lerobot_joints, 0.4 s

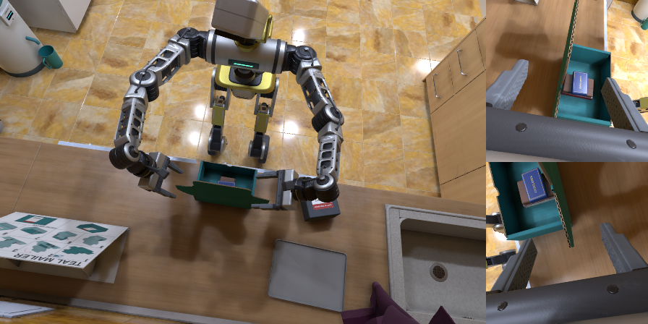R joints 106 19 -92 31 -54 95 -69, 607 -147 202, 1 53 -85, 100 -5 -2, 74. L joints 98 22 -67 33 -53 93 -69, 605 119 258, 2 -84 -55, -100 -1 -2, 86. Torso joints 375. Base. Camera 866 66 1120, -37 -1 -93, -15 99 5
{"right_j1.pos": 105.7, "right_j2.pos": 18.9, "right_j3.pos": -92.1, "right_j4.pos": 31.3, "right_j5.pos": -53.7, "right_j6.pos": 94.7, "right_j7.pos": -68.5, "right_grip.pos": 68, "left_j1.pos": 98.3, "left_j2.pos": 22.0, "left_j3.pos": -66.7, "left_j4.pos": 32.7, "left_j5.pos": -53.1, "left_j6.pos": 92.8, "left_j7.pos": -68.5, "left_grip.pos": 78, "t1.pos": 374.9, "forward.pos": 0.0, "left.pos": 0.0, "turn_left.pos": 0.0}

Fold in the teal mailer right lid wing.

{"right_j1.pos": 102.9, "right_j2.pos": 20.0, "right_j3.pos": -92.2, "right_j4.pos": 37.5, "right_j5.pos": -54.4, "right_j6.pos": 89.5, "right_j7.pos": -66.4, "right_grip.pos": 68, "left_j1.pos": 95.6, "left_j2.pos": 20.6, "left_j3.pos": -66.8, "left_j4.pos": 36.5, "left_j5.pos": -53.6, "left_j6.pos": 88.1, "left_j7.pos": -68.0, "left_grip.pos": 78, "t1.pos": 375.0, "forward.pos": 0.1, "left.pos": -0.1, "turn_left.pos": 0.0}
